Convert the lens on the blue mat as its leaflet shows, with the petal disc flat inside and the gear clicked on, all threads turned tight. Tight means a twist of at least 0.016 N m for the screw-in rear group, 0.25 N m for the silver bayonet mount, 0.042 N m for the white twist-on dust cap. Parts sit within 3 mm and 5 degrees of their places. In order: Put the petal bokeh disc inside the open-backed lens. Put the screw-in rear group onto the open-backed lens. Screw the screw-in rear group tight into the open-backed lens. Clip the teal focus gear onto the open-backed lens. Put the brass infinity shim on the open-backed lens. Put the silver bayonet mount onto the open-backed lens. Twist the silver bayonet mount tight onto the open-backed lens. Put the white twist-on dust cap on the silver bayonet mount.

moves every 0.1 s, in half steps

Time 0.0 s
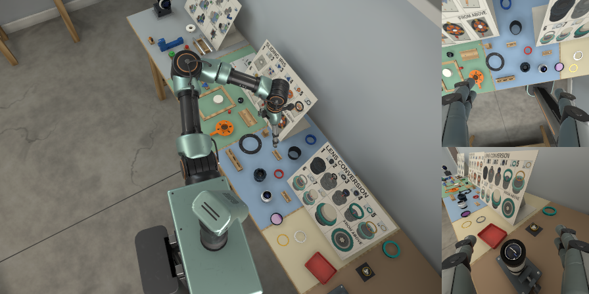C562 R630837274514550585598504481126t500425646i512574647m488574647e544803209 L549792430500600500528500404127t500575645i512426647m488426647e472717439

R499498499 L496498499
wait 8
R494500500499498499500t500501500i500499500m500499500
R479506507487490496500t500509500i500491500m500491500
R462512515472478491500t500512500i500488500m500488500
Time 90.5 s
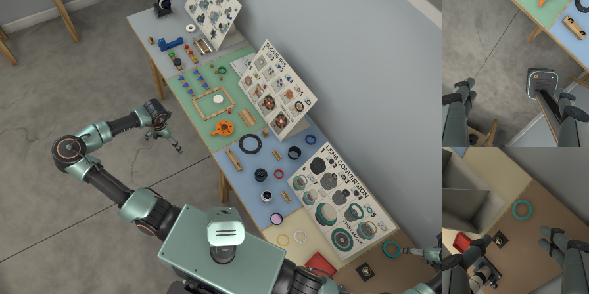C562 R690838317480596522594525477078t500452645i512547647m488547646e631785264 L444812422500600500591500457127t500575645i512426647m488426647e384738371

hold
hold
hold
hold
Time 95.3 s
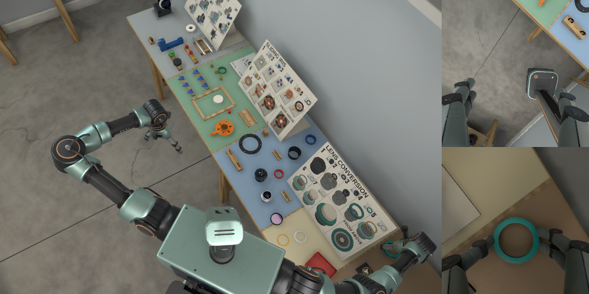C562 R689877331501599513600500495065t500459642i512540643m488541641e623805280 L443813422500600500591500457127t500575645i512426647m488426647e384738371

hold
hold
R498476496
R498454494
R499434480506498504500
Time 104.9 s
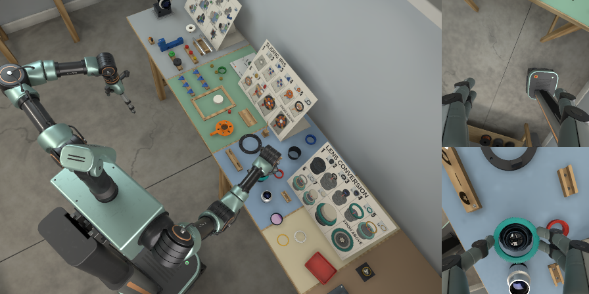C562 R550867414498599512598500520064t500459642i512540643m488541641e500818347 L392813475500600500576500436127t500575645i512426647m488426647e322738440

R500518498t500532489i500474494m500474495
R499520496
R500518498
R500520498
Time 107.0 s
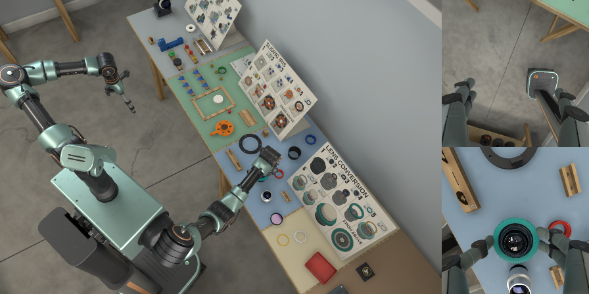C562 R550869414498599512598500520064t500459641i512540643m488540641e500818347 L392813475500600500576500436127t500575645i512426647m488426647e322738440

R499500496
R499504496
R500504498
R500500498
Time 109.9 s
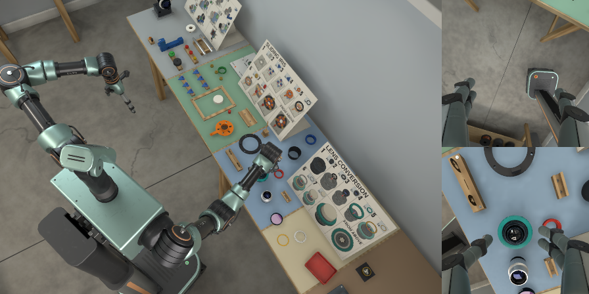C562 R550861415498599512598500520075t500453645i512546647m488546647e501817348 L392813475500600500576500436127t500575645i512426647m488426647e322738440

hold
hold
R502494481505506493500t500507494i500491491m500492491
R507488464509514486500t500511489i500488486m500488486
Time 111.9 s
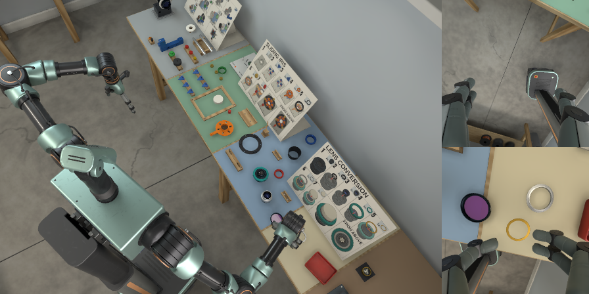C562 R571870340502600502573500431050t500466631i512533632m488533632e516815280 L392813475500600500576500436127t500575645i512426647m488426647e323737440

R502526481496506509500
R501516494
R500508498
hold
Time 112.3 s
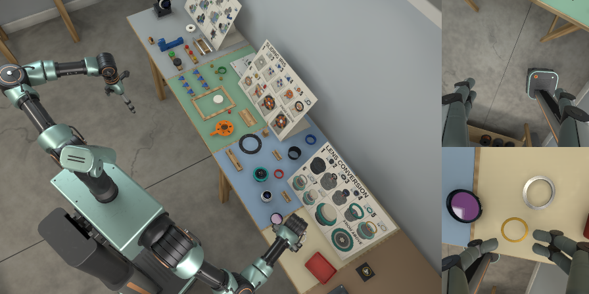C562 R571874339500600501572501430050t500466631i512533632m488533632e516816282 L392813475500600500576500436127t500575645i512426647m488426647e322738440

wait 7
R498498498
hold
hold
hold
R500514502
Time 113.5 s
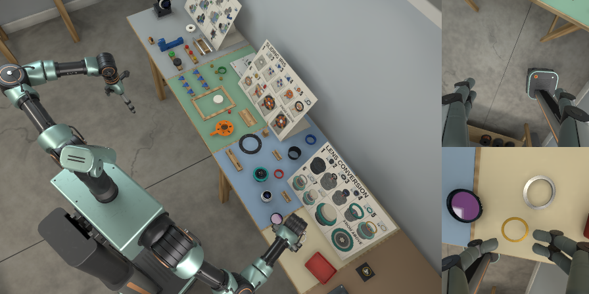C562 R571874339500600500572500430050t500466631i512533632m488533632e516816282 L392813475500600500576500436127t500575645i512426647m488426647e322737440

R501528504
R501532504
R500528502
R498520502
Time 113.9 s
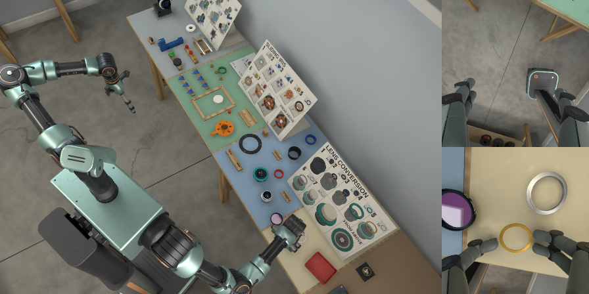C562 R572881340500600500572500430050t500466631i512533632m488533632e514819285 L392813475500600500576500436127t500575645i512426647m488426647e323737440

R500510500
R500506498500500500500m500501501
Ri500500501
hold
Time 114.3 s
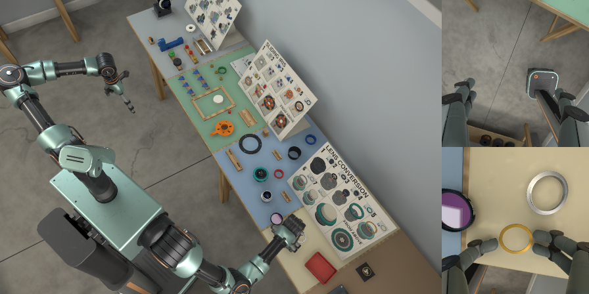C562 R572881340500600500572500430050t500466631i512533632m488533632e513819286 L392813475500600500576500436127t500575645i512426647m488426647e323737440

hold
Rt500504499i500496499m500496499
Rt500505499i500495499m500495499
hold
R498504500i500495500m500495500
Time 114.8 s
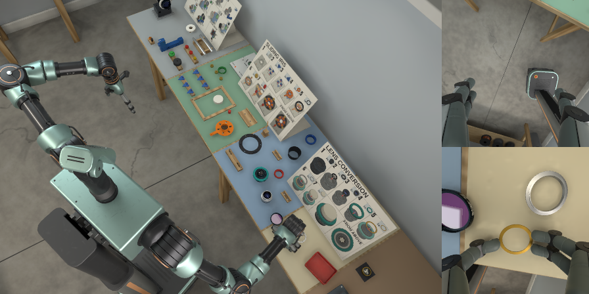C562 R572881340500600500572500430044t500469630i512530631m488530631e513819286 L392813475500600500576500436127t500575645i512426647m488426647e323737440

Rt500504499i500499500m500499500
Rt500506498i500497499m500497499
Rt500507498
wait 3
R498478500
R496450503502500498500
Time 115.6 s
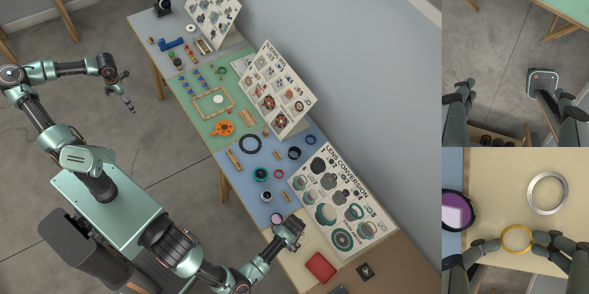C562 R571880340500600500572500430044t500470630i512532631m488531631e514819286 L392813475500600500576500436127t500575645i512426647m488426647e323737440

R493424516506500489500
R486412533511498482500
R479422549513498473500
R476438564516498468500
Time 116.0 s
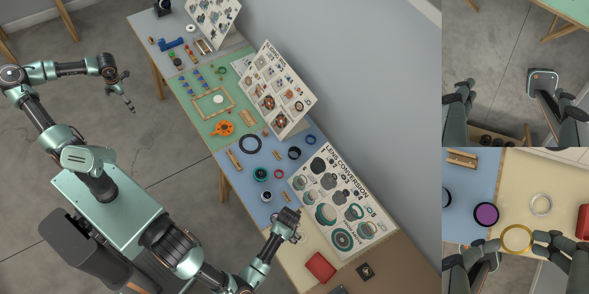C562 R570863347514599507572494431044t500470630i512532631m488531631e515816280 L392813475500600500576500436127t500575645i512426647m488426647e322737440

R470456585517498472500
R468470598515496481500
R468482608513496491500
R467492614510496498500
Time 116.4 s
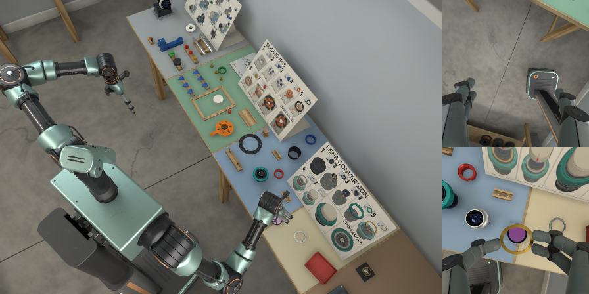C562 R563856369528594518572492431044t500470630i512532631m488531631e505827296 L392813475500600500576500436127t500575645i512426647m488426647e323737440

R466498617507494503500
R463500615505494505500
R466506610500496510500
R471514603491496516500
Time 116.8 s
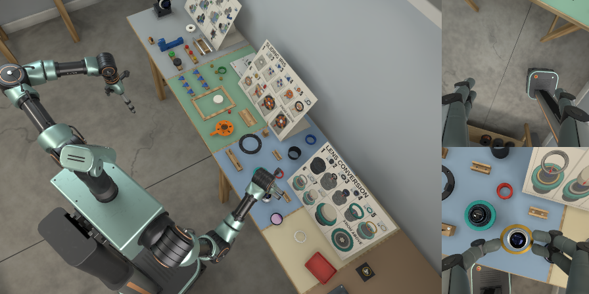C562 R556856395523595521575497434044t500470630i512532631m488531631e495830325 L392813475500600500576500436127t500575645i512426647m488426647e323737440

R476518586482496522500
R481522571474496525500
R486522554476498523500
R488518541481498518500
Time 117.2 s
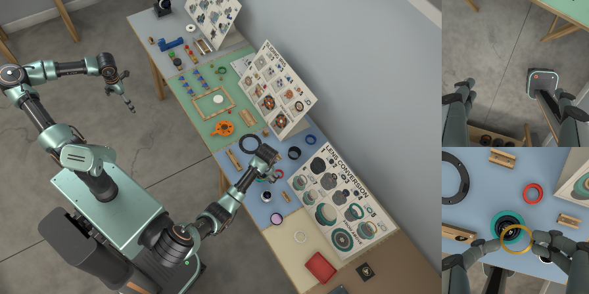C562 R551862411505600505577499436044t500470630i512532631m488531631e498819348 L392813475500600500576500436127t500575645i512426647m488426647e322738440

R492516522490500510500
R497514507497500505500
hold
R501502496
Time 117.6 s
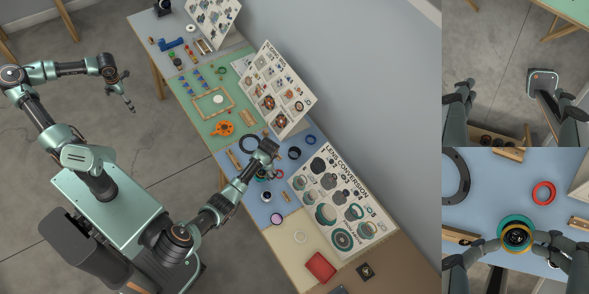C562 R550865415500600499577500437044t500470630i512532631m488531631e500814353 L392813475500600500576500436127t500575645i512426647m488426647e322738440

hold
hold
hold
hold
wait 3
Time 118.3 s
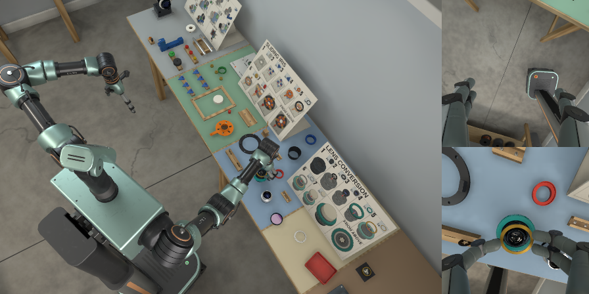C562 R550865415500600500577500436044t500470630i512532631m488531631e500814353 L392813475500600500576500436127t500575645i512426647m488426647e322738440

R501498496
hold
hold
R497504496
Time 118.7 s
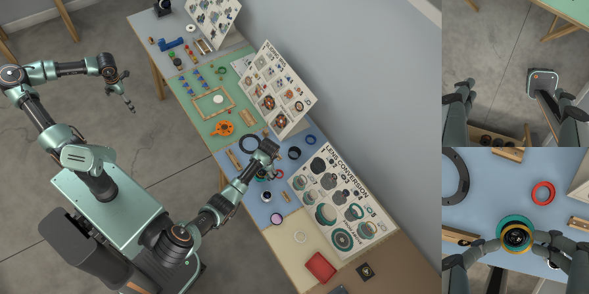C562 R550865414500600500577500436044t500470630i512532631m488531631e500814352 L392813475500600500576500436127t500575645i512426647m488426647e322738440

R495510497
R495508497
hold
hold
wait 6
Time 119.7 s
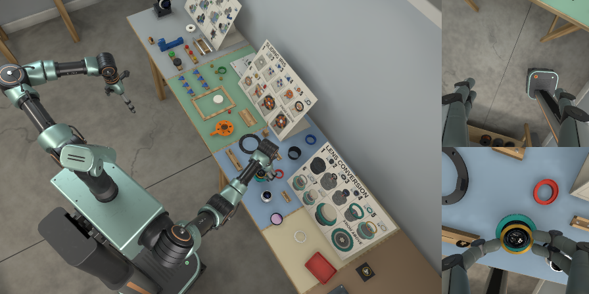C562 R549867414500600500577500436044t500470630i512532631m488531631e500815352 L392813475500600500576500436127t500575645i512426647m488426647e322738440

R499500496507500495500
R499502496514500489500
R499504494514500489500
R499502494509500492500
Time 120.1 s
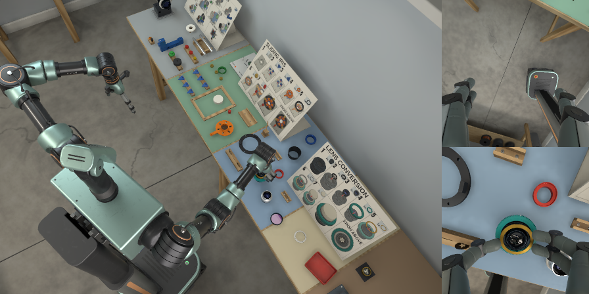C562 R549867414506600507577500437044t500470630i512532631m488531631e496819348 L392813475500600500576500436127t500575645i512426647m488426647e322738440

R499502496505500495500
R500502500
hold
R502500500
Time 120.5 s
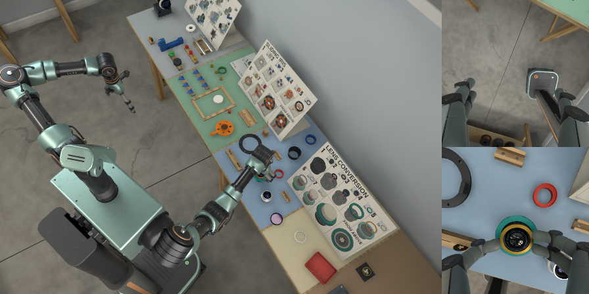C562 R549868414508599509577500437044t500470630i512532631m488531631e495821347 L392813475500600500576500436127t500575645i512426647m488426647e322738440

hold
R502498500500500502500
R502498500495500505500
R502500498491500508500
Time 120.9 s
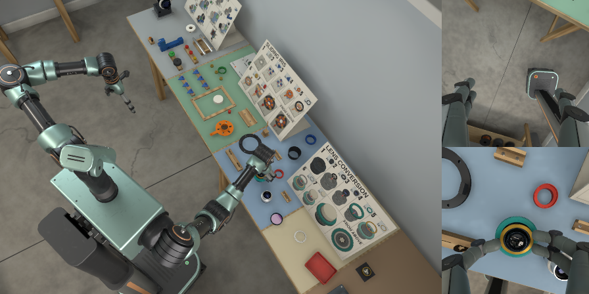C562 R550868415506599508577500437044t500470630i512532631m488531631e496819349 L392813475500600500576500436127t500575645i512426647m488426647e322738440

R502500498489500508500
R502500498489500508500
R500502498493500505500
R499504496496500503500
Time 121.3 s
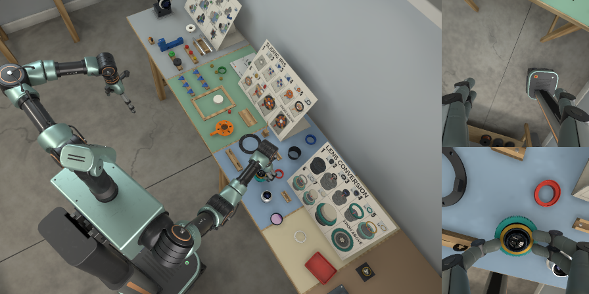C562 R550869415501600500577500436044t500470630i512532631m488531631e500815352 L392813475500600500576500436127t500575645i512426647m488426647e322738440

hold
R499498496
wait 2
Rt500504499i500496499m500496499
Rt500501500i500499500m500499500
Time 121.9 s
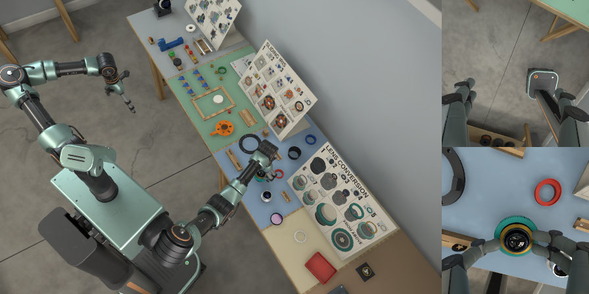C562 R550869415500600500577500437044t500470630i512532631m488531631e500815352 L392813475500600500576500436127t500575645i512426647m488426647e322738440

Rt500499500i500501501m500501501
Rt500498500i500503504m500503504
Rt500497499i500503504m500503504
Rt500496502i500500501m500501501
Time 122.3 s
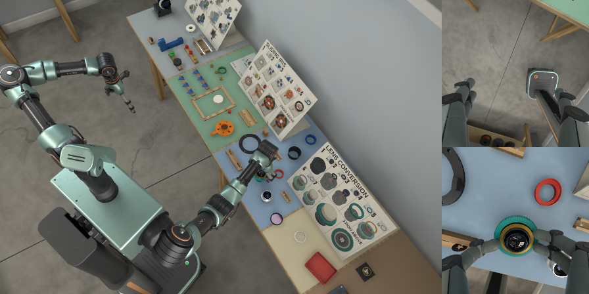C562 R550869415500600500577500437049t500468630i512535635m488534635e500815352 L392813475500600500576500436127t500575645i512426647m488426647e322738440

Ri500499499m500499499
Rm500499498
Rm500500499
R501498496
R503496493
R503482493
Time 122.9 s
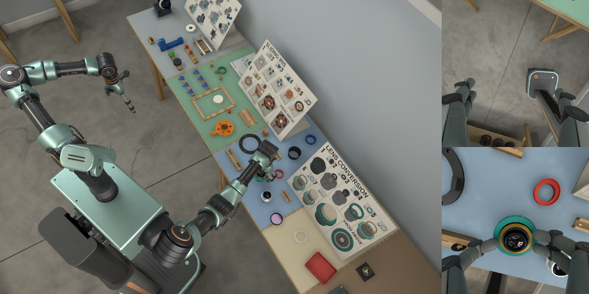C562 R550869414500600500577500436051t500466632i512533633m488533633e500815352 L392813475500600500576500436127t500575645i512426647m488426647e322738440

R501468496
R500462498
R500466498
R500476498
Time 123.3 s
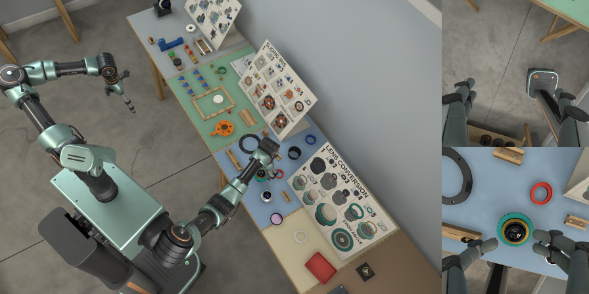C562 R550862414500600500577500437051t500465632i512533633m488533633e500814352 L392813475500600500576500436127t500575645i512426647m488426647e322738440

R502486498
hold
hold
R499498496
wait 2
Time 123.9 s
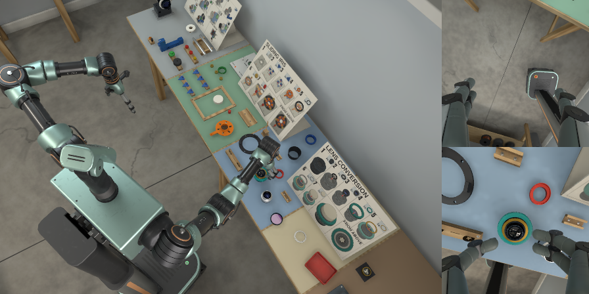C562 R550861414500600500577500437051t500465632i512533633m488533633e500814353 L392813475500600500576500436127t500575645i512426647m488426647e322738440

R500498498
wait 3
R507494484505492495500t500501499m500499500
R514490469512480488500t500503498i500498499m500498499
R523486451518470478500t500501500i500500499m500499500
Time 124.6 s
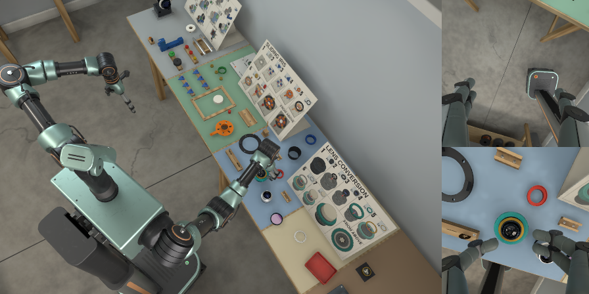C562 R552860412505600504582499442049t500467631i512533633m488533633e499818349 L392813475500600500576500436127t500575645i512426647m488426647e322738440

R529484437521462471500t500502499i500498499m500498499
R535484426516454468500t500502499
R540486421510450468500i500498500m500498499
R544490420499446472500t500499499i500500499m500501499
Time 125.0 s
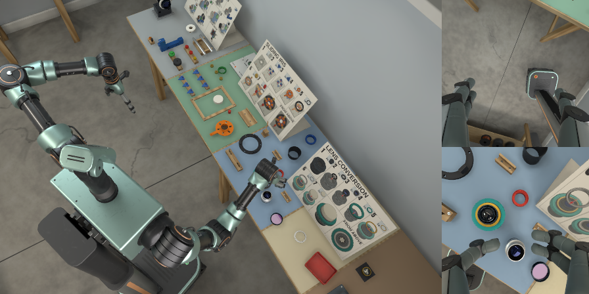C562 R559856397523595521594484471045t500469630i512531632m488531632e498828328 L392813475500600500576500436127t500575645i512426647m488426647e322738440

R547496416487444476500t500499501m500500499
R549498415482446481500t500498499m500501499
R548498413478444482500i500501499
R546498414477444484500t500499499
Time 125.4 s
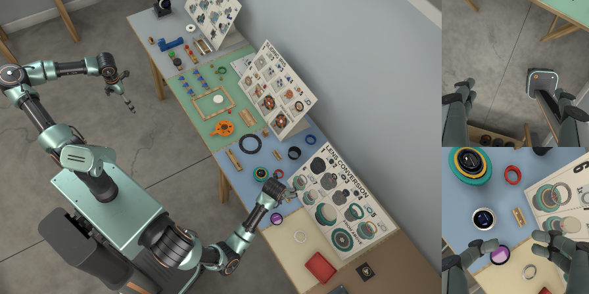C562 R570856379530593520593467516047t500467629i512532631m488531631e506827308 L392813475500600500576500436127t500575645i512426647m488426647e322738440

R546500414475444487500
R548506413474444491500
R549514415473444497500
R546526422473448507500
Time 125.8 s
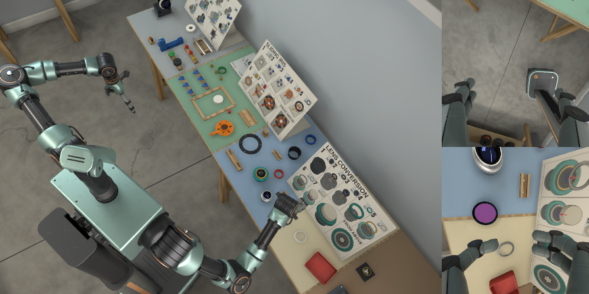C562 R580857361528595514575469558048t500467629i512532631m488532631e515820292 L392813475500600500576500436127t500575645i512426647m488426647e322738440

R542536431475452517500
R537542440478458525500
R534544446481462528500
R525540459484468523500
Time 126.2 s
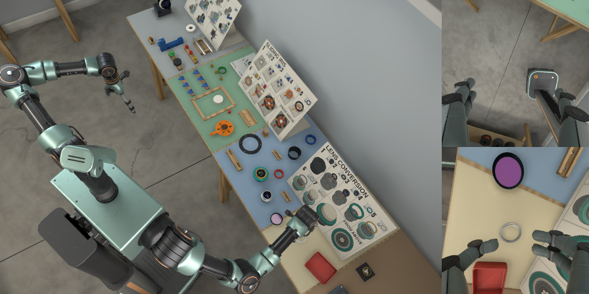C562 R589867347508600504555492583048t500467629i512532631m488532631e522814294 L392813475500600500576500436127t500575645i512426647m488426647e322737440

R515534471489478518500
R505524483496490509500
R499516494
R498508498500498498500
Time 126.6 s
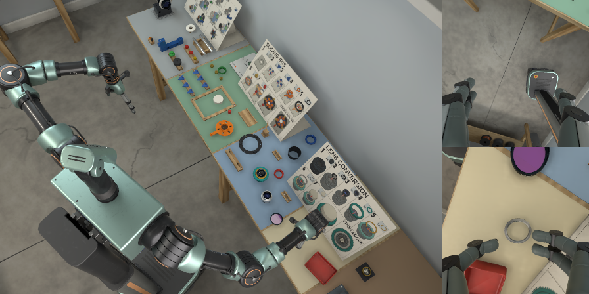C562 R591873343499600500546500589048t500467629i512532631m488532631e524813299 L393813475500600500576500436127t500575645i512426647m488426647e322738440

hold
hold
hold
hold
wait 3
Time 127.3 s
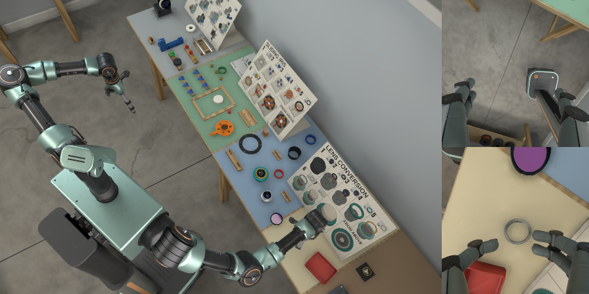C562 R591873343500600500545500589048t500467629i512532631m488532631e524813300 L392813475500600500576500436127t500575645i512426647m488426647e322738440

hold
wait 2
R500518502
R501536506
R501534504
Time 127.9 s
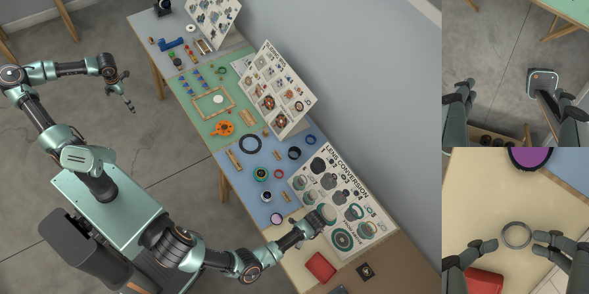C562 R591878344500600500545500589048t500467629i512532631m488532631e523814302 L392813475500600500576500436127t500575645i512426647m488426647e322738440

R500522502500500500500
R500508498
hold
hold
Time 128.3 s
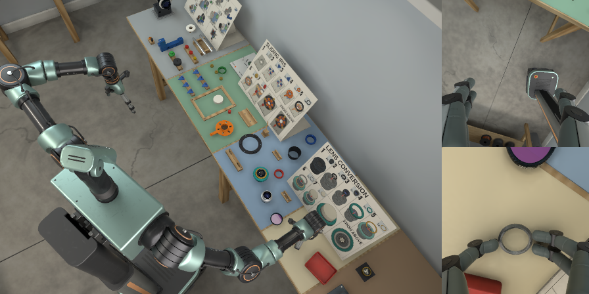C562 R591880344500600500545500589048t500467629i512532631m488532631e523815303 L392813475500600500576500436127t500575645i512426647m488426647e322738440

hold
Rt500504500i500496500m500496500
Ri500495500m500495500
Rt500504500i500495500m500495500
Rt500506500i500495500m500495500
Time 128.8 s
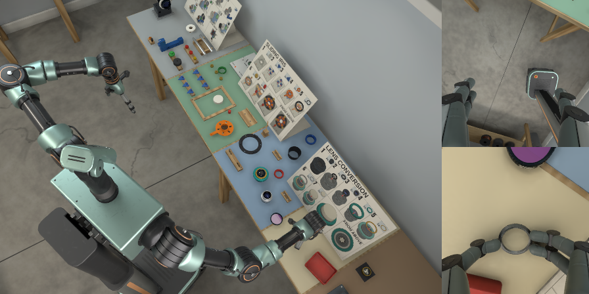C562 R591880344500600500545500589040t500470629i512528631m488528631e523815303 L392813475500600500576500436127t500575645i512426647m488426647e322738440

Ri500495500m500495500
Rt500499500i500499500m500499500
Rt500502499i500498499m500498499
Rt500505498i500496498m500496498
Rt500507498i500495498m500495498
Rt500507497
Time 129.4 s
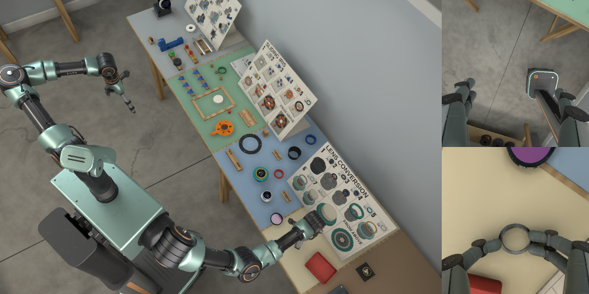C562 R591880344500600500545500589038t500471630i512526631m488526631e523815303 L392813475500600500576500436127t500575645i512426647m488426647e322738440

Rt500508497i500494498m500493498
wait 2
R498472500
R496444503502496498500
R491426514504484489500
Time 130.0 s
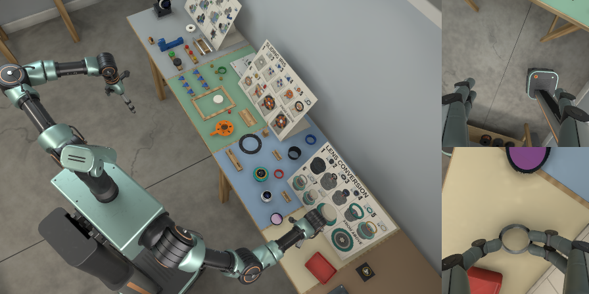C562 R591875344501600500544499590038t500471630i512526631m488526631e523814301 L393813475500600500576500436127t500575645i512426647m488426647e322738440

R477422529508468478500
R467432541508454470500
R461450550506446466500
R459462561502440467500
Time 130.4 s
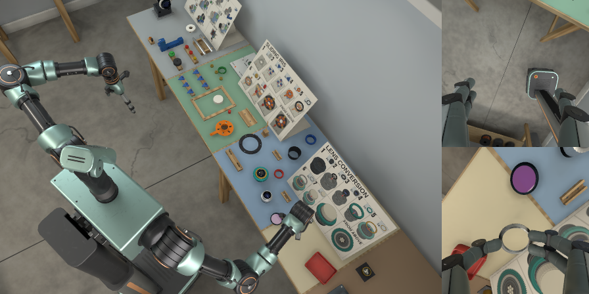C562 R585860353520598508513489599038t500471630i512526631m488526631e519817292 L392813475500600500576500436127t500575645i512426647m488426647e322738440

R458470567499436472500
R457480572494432479500
R453488574487428484500
R454494576485426487500
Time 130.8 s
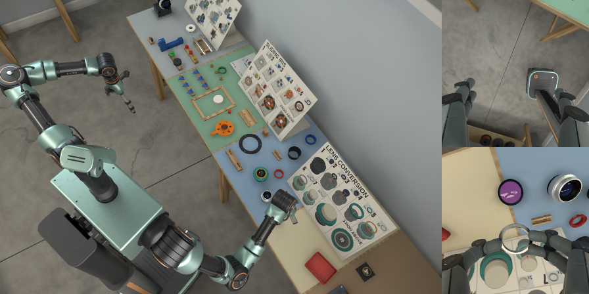C562 R576856369530594517460496592038t500471630i512526631m488526631e511824299 L392813475500600500576500436127t500575645i512426647m488426647e323737440

R454498576486428489500
R452498577483426487500
R453498574483426487500
R454500576484426489500
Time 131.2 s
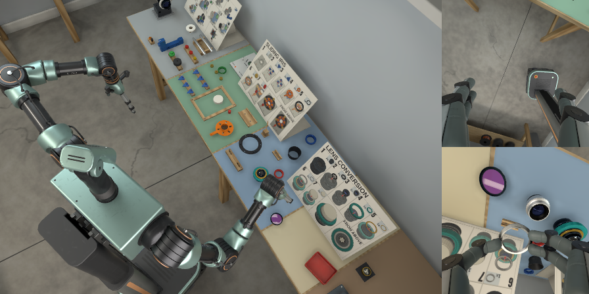C562 R566856387528593522418511556038t500471630i512526631m488526631e502829316 L392813475500600500576500436127t500575645i512426647m488426647e322737440

R456502576480428492500
R457508573475428499500
R460512569473432507500
R464516564470438514500
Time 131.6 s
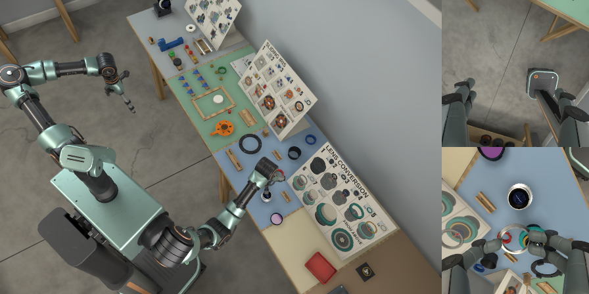C562 R556858403517597518402517504038t500471630i512526631m488526631e497826335 L392813475500600500576500436127t500575645i512426647m488426647e322738440

R470518557469444516500
R474516546475454517500
R480514532483466516500
R489514516492480510500
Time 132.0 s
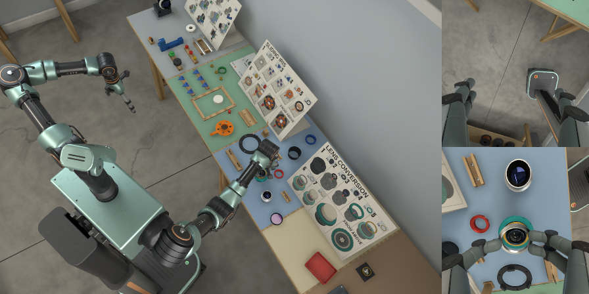C562 R550862414501600501405502468038t500471630i512526631m488526631e500815351 L392813475500600500576500436127t500575645i512426647m488426647e322738440

R497512505496492503500
R500508498
hold
hold
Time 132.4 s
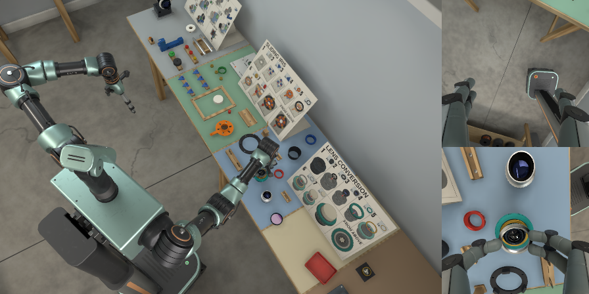C562 R550864415500600500407500464038t500471630i512526631m488526631e500814353 L392813475500600500576500436127t500575645i512426647m488426647e322738440

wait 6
R501498496
hold
hold
hold
R503506495
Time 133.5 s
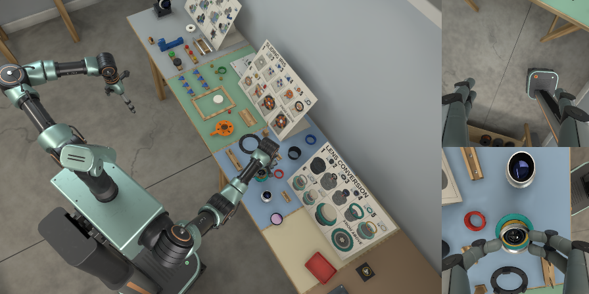C562 R550864415500600500407500465038t500471630i512526631m488526631e500814353 L392813475500600500576500436127t500575645i512426647m488426647e322738440

R505512495
R503512495
R502508498
hold
